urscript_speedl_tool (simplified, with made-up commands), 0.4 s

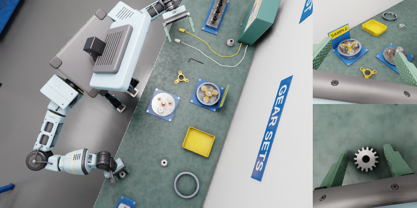R -208 1218 -202, 33 81 -47, -80 -2 -60, 64. L 113 921 507, 35 32 -88, -93 20 -30, 110. Base. Camera 2103, -1 98 17, 100 1 0

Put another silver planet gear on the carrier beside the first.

right: speedl(in_tool([-0.011, 0.001, 0.012, 0.00, 0.00, 0.00]), a=5)
right: rq_move(106)
left: speedl(in_tool([0.000, 0.000, 0.000, 0.00, 0.00, 0.00]), a=5)
left: rq_move(0)
set_base([0.000, 0.000, 0.000])
